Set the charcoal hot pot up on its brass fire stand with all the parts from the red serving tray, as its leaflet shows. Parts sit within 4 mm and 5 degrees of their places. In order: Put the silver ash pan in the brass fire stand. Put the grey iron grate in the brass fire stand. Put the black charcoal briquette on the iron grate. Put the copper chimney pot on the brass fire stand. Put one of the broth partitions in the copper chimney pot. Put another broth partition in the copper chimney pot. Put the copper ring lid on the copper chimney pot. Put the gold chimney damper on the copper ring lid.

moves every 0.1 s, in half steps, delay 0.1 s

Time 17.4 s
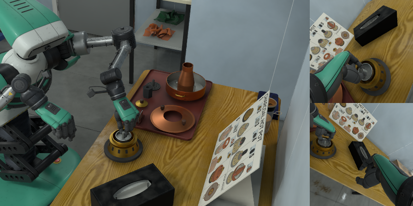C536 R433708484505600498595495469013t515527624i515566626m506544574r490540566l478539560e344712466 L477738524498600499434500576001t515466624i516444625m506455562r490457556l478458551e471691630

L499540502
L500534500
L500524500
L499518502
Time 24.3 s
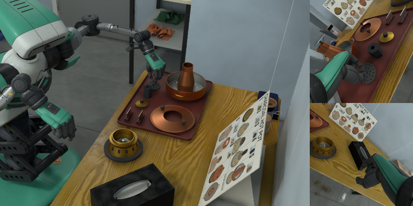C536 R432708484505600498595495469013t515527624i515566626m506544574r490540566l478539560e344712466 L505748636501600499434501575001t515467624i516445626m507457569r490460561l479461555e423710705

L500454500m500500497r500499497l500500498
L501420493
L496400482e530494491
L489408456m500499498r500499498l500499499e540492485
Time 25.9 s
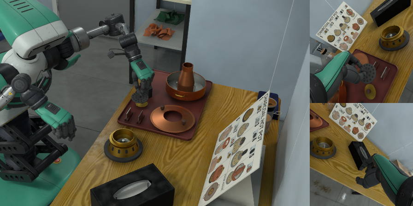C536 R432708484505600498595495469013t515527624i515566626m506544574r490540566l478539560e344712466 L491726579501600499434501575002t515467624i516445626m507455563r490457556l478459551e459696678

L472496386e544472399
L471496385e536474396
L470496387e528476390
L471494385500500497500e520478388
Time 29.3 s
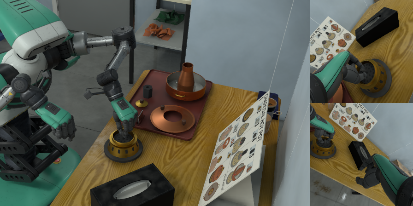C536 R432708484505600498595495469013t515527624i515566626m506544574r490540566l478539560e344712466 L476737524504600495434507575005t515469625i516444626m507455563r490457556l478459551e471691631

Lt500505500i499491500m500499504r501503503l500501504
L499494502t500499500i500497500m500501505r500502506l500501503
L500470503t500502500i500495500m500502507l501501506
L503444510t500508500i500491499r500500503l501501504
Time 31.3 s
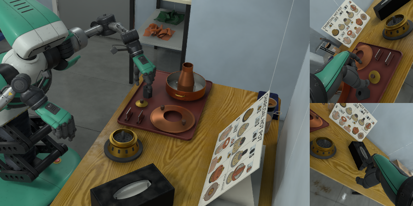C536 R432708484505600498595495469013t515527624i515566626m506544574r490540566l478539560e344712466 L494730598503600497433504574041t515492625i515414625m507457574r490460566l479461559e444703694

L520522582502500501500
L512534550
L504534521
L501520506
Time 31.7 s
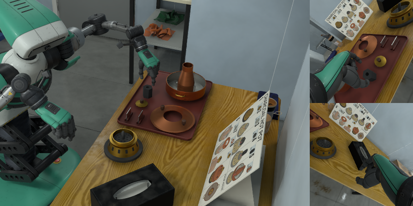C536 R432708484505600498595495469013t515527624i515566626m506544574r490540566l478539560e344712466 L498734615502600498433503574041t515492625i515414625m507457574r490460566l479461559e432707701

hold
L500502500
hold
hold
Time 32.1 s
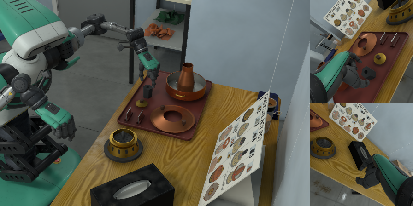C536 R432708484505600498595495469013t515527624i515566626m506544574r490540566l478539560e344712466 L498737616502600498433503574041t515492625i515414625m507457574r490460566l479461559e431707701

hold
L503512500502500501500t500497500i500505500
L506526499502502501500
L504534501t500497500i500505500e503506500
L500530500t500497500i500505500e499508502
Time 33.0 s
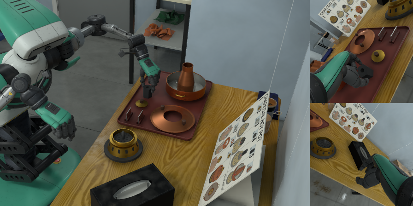C536 R432708484505600498595495469013t515527624i515566626m506544574r490540566l478539560e344712466 L499745616501600499433501574032t515487625i515424625m507457574r490460566l479461559e431708701

Lt500496500i500505500
Lt500495500i500505500
Lt500495500i500505500
Lt500499500i500501500
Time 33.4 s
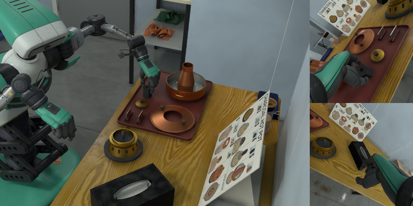C536 R432708484505600498595495469013t515527624i515566626m506544574r490540566l478539560e344712466 L499746616501600499433502574024t515482625i515430626m507457574r490460566l479461559e431708701

Lt500495499i500505499m500500499r500500499
Lt500489498i501511497m500500497r500500497l500499498
Lt501485497i502515496l501500497
Lm500500497r500500497l501499497
Lt501484497i502515496m500500497r500500497l501499498
Lt501485497m500500497r500500497l500500498
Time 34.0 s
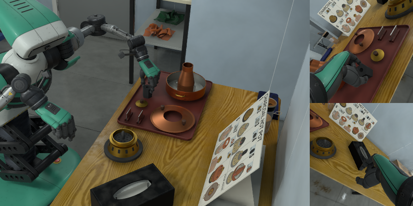C536 R432708484505600498595495469013t515527624i515566626m506544574r490540566l478539560e344712466 L499746616501600499433501574021t515481624i515431625m507457571r490460563l479460556e431708701

Lm500500497r500500497l500500498
L500484500
L500458500m500500497r500499497l500499498
L499428494
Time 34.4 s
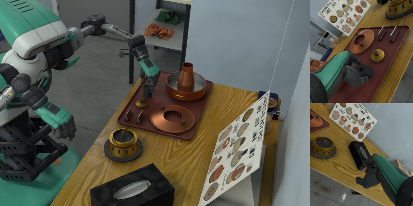C536 R432708484505600498595495469013t515527624i515566626m506544574r490540566l478539560e344712466 L499744616501600499433501574021t515480624i515431625m507457567r490460559l479460554e431708701

L497406488m500500497l500499498
L493408467
L486430438m500499498r500499499
L478460409
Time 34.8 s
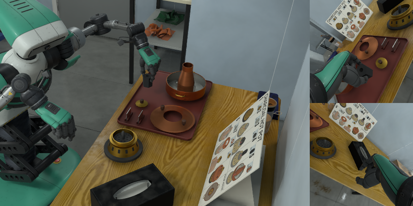C536 R432708484505600498595495469013t515527624i515566626m506544574r490540566l478539560e344712466 L498727611502600499433502574021t515480624i515431625m507457564r490459557l478459552e436706699

L475480396
L475488393m500499499r499499499l500499499e567470444
L475490393e565464437
L473490392500500500500e562464431
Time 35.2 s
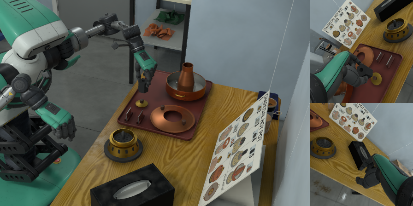C536 R433708484505600498595495469013t515527624i515566626m506544574r490540566l478539560e344712466 L493723591501600499433501574022t515480624i515431625m507455563r490458556l478458551e449701689

L473492392e558464423
L475492393e553466417
L476490395e545466413
L475492396e541470410
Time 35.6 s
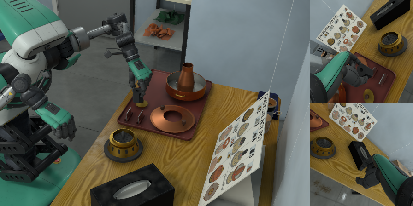C536 R433708484505600498595495469013t515527624i515566626m506544574r490540566l478539560e343711466 L488722569501600500433501574022t515480624i515431625m507455563r490458556l478458551e461693674

L475490393e534472405
L475492393e528474400
L475490393e519474398
L475490393e512476397
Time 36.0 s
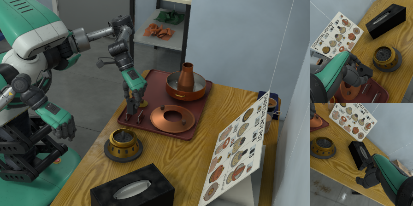C536 R433708484505600498595495469013t515527624i515566626m506544574r490540566l478539560e344712466 L483720548501600500433501574022t515480624i515431625m507455563r490458556l478458551e468687654

L475490393e505478397
L479498407
L485506429
L491510457
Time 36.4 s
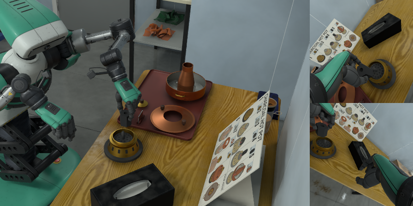C536 R432708484505600498595495469013t515527624i515566626m506544574r490540566l478539560e344712466 L478720528501600500433501574022t515480624i515431625m507455563r490458556l478458551e469683634

L495510483
L500506497
hold
hold
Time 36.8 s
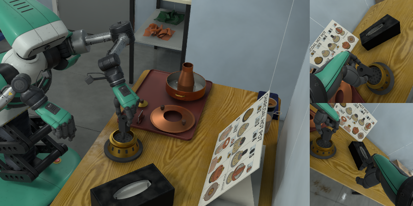C536 R432708484505600498595495469013t515527624i515566626m506544574r490540566l478539560e344712466 L477721524501600499433501574022t515480624i515431625m507455563r490458556l478458551e469684628

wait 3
L492506501501500498500
L487516500
L490528500500500497500
L497538500
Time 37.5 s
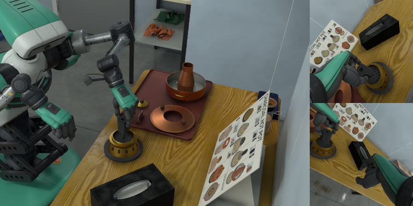C536 R432708484505600498595495469013t515527624i515566626m506544574r490540566l478539560e343712466 L476723524501600499433501574022t515480624i515431625m507455563r490458556l478458551e469684628

L499540502
L499536502e503510502
L499528502e502506501
L500520500e502506501
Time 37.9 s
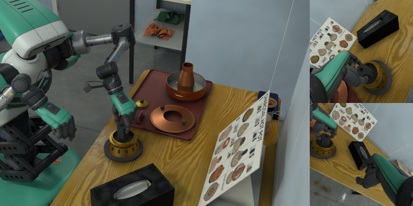C536 R433708484505600498595495469013t515527624i515566626m506544574r490540566l478539560e344712466 L476731524502600499433502574022t515480624i515431625m507455563r490458556l478458551e470687629

Lt500485497r500499500e500500500
L500502500
hold
hold
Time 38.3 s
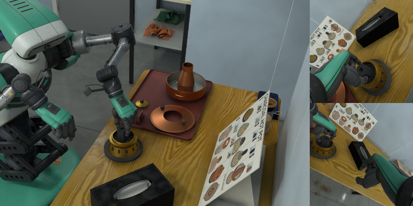C536 R432708484505600498595495469013t515527624i515566626m506544574r490540566l478539560e343711466 L476733524502600499433502574022t515480624i515431625m507455563r490457556l478458551e470687629

Lt500489498i502511497
Lt500496499i500504499
L499496502t500501500i500499500
L499492502i500499500
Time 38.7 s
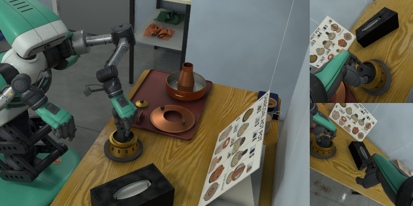C536 R432708484505600498595495469013t515527624i515566626m506544574r490540566l478539560e343711466 L476733524502600499433502574023t514481624i515431625m507455563r490457556l478458551e470687629

L500476500t500501500i500498500
L500462500t500502500i500498500
L500454500t500505500i500493500m500501502r500501501l500501501
L499458502t501510500i500488500m500501505r500500503l500500503
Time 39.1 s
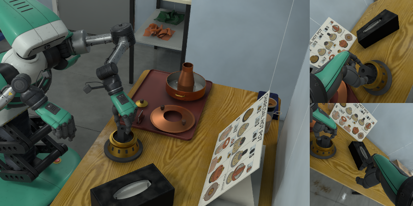C536 R432708484505600498595495469013t515527624i515566626m506544574r490540566l478539560e343711466 L476729524502600499433502574026t514483624i515428625m507455563r490457556l478458551e470686629

L500472500t501512500i500485500m500501506r500501504l500501504
Lt500508500m499500506r500503504l501502506
Lt500503500m499500506r500502506
Lm500500505l500500502
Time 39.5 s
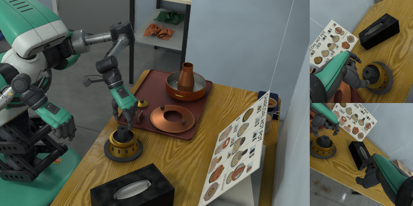C536 R432708484505600498595495469013t515527624i515566626m506544574r490540566l478539560e343711466 L476724524502600499433502574045t515494624i515413625m507456569r490459560l478459555e469684628

L497500500l500500502
Lt500501500i501499500m500500502
Lt500504500i502495501m499500512r500500501
Lt500510500i505491501m498486535
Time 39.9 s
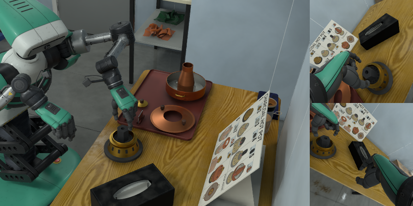C536 R432708484505600498595495469013t515527624i515566626m506544574r490540566l478539560e343711466 L476724524502600499433502574046t515495624i515412625m506456574r490460565l478460558e469684628

Lt500515499i506489500m499463547r500500501
Lt500513498i507488498m501443536
Lm502456516
Lt500503499m501474502
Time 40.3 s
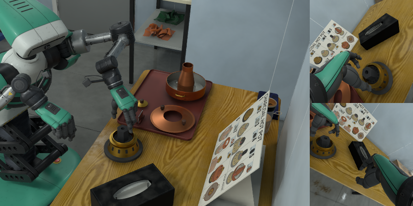C536 R432708484505600498595495469013t515527624i515566626m506544574r490540566l478539560e343711466 L476724524502600499433502574084t515509624i522399625m505422623r490460566l478460559e469684628

Lm500488500
hold
Lm500497500
R502500504 L502498504t500491502i500506501m500503500
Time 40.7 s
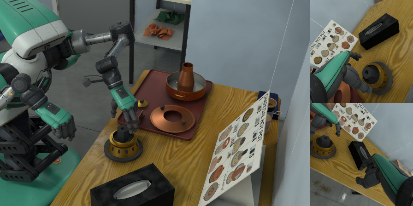C536 R432708484505600498595495469013t515527624i515566626m506544574r490540566l478539560e343711466 L476724524502600499433502574096t515512623i524394624m506394626r490460566l478460559e469684628

R507502521 L514490521500494500500t500486502i500512501m500509500
R515504542 L528482545502486501500t500484501i500515501m500511500
R525508565 L545474569502476501500t500493500i500511500m500511500e499490553
R531512583 L554470583500472500500t500496500i500505500m500510500e497490562
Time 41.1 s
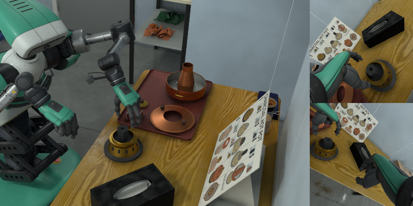C536 R434709489505600498595495469013t515527624i515566626m506544574r490540566l478539560e346712466 L479722530502600500429502570076t515497625i524408625m506403626r490460566l478460559e470684632

R535512591 L559466590500470500500t500498500i500502500m500505500e492492568
R534512593 L558466591499470502500t500497500m500499500e492496562
R534514593e583498517 L558472591502470501500t500493500i500503500m500499500r500500499l501500499e490498561
R535514591502500501500e572480519 L559476593502470501500t500499500i500501500m500502500r500500501l501501501e490502558
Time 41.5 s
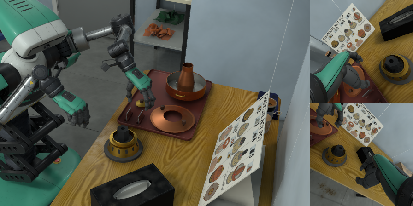C536 R440711505505600498595495469013t515527624i515566626m506544574r490540566l478539560e361712468 L490716545502600499417502556069t515495624i524411625m506410626r490460566l478460559e468682645

R538512591e567470522 L561476594502470501500t500501500r500500501e487502556
R539514589e563464524 L560478595500470500500t500503500i500499500r500500501e486504553
R540520588e568474530 L560486595502470501500i500499500e486508550
R544522586e570484537 L561490594502470501500
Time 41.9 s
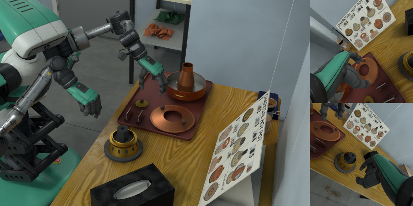C536 R449715525504600498595496469013t515527624i515566626m506544574r490540566l478539560e375707472 L503711566501600500406501535067t515494624i524412625m506411626r490460567l479461560e466683656

R546524584e574494545 L562492592502470501500
R548524584e570498547 L561492594500470500500
R548528581e566500552 L560496595500470500500
R552528579 L561496597501470498500
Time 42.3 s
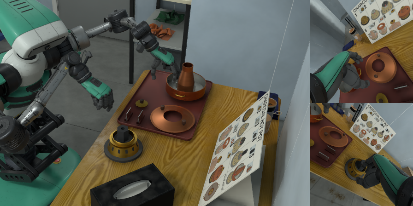C536 R458720542504600499595496469013t515527624i515566626m506544574r490540566l478539560e390705481 L516710585500600500401500515067t515494624i524412625m506411626r490460567l479461560e463685665

R553530578 L561496594503470500500
R555532576e553500559 L561498594502470501500
R553532575e545480556 L561498594502470501500
R554532573501498498500e541478558 L561498597500470500500
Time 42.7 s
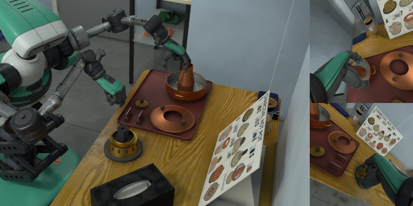C536 R469726557504600498595496469013t515527624i515566626m506544574r490540566l478539560e402705493 L528709604499600500400499494067t515494624i524412625m506411626r490460567l479461560e461688671

R551538568e537494557 L560496595501470498500
R544546560 L558496591501470498500
R527548539 L545506572501476498500
R514542518 L533518549500484500500
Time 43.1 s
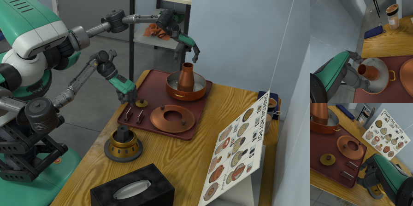C536 R479735570504600499595496470013t515527624i515566626m506544574r490540566l478539560e410703505 L540709622499600501404499473067t515494624i524412625m506411626r490460567l479461560e460689673

R505530504 L514518524
R502516501 L504512508
L499504502501500498500
hold
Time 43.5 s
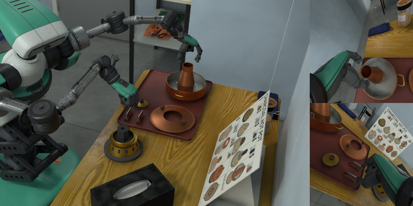C536 R480740572504600499595496470013t515527624i515566626m506544574r490540566l478539560e411706507 L543712627499600500405499469067t515494624i524412625m506411626r490460567l479461560e460691674

R498500499
hold
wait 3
R497510500500502500500t500502500i500497500 L501514498500498500500t500498500i500503500m500503500
R494524501t500504500i500495500 L501526498t500495500i500505500m500505500
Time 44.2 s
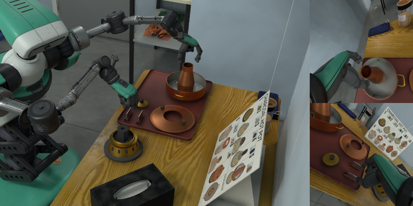C536 R480740572504600499595495470013t515527624i515566626m506544574r490540566l478539560e411707506 L543712627499600501405500469067t515494624i524412625m506411626r490460567l479461560e460691674

R493530502499502502500t500504500i500494500 L500534500499498502500i500505500m500505500e494504508
R494526501t500504500i500494500 L500528500t500496500i500505500m500505500
R497524500t500504500i501494500 L499524502t500496500i500505500m500505500
R498524499t500504500i501494500 L499524502t500496500i500505500m500505500
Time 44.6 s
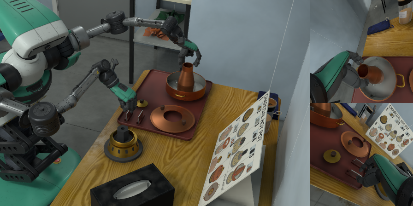C536 R479746572504600498595496469005t515532624i516560626m506543574r490540566l478539560e411709506 L544719627499600500405499468056t515489624i524418625m506418626r490460567l479461560e459692675

Rt500504500i501494500 L500514500t500496500i500505500m500505500
R500504500t500504500i501494499 Lt500496500i500505500m500505500
Rt500504500 Lt500496500i500505500m501506500
Rt500504500 Lt500501500i500505500m501506500
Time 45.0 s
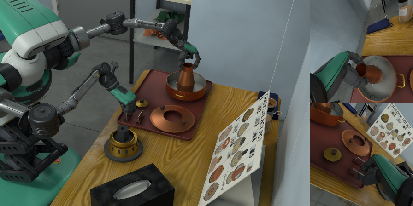C536 R479748572504600499595496469000t515536624i517552626m506543574r490540566l478539560e410710506 L544721627499600500405499468046t515485625i524424625m506424626r490460567l479461560e459693676

Rt500502499i500497499 Lt500495500i499503500m500503499r500500499l500500499
Rt501506498i501493498m500500498r500500498l501500498 L498500499t501482497i499508498m499507497r500500497l500500498
Rt501510496i502488496m500500497r500500497 Lt502470493i498513497m499512495l501500497
Rm500500497l501500497 Lt503468491i498515496m500515495r500500497
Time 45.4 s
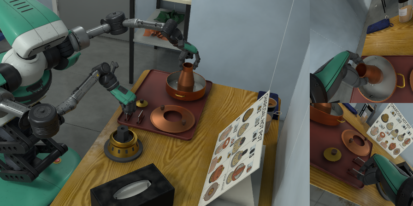C536 R479748572504600499595496469000t515537624i517551625m506544573r490540565l479539559e410710506 L544721627499600500405499468043t515484624i524426625m506426625r490460565l479461559e459693676

Rt501511497m500500497r500500497 Lt503468491i498517496m500517495r500500497l501499497
Rm500500497r500500497l501500497 Lr500500497
Rm500500497r500500497 Lr500500497l500500498
Rm500500497r500500497l500500498 Lr500500497l500500498
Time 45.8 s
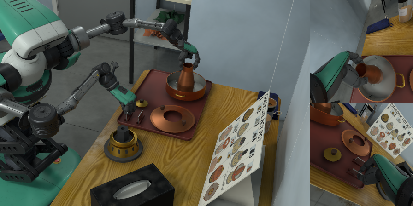C536 R479748572504600499595496469000t515538624i517551625m506544569r490540561l479539555e410710506 L544721627499600500405499468042t514483624i524426625m506426625r490460561l479460555e459693676

Rt501510496m500500497r500500497l500500498
R500488500501500498500 L500484500r500499497l500499498
R498468499m500500497r500501498l500501498 L500460500
R498442499503500500500e500470497 L500426500498508499500
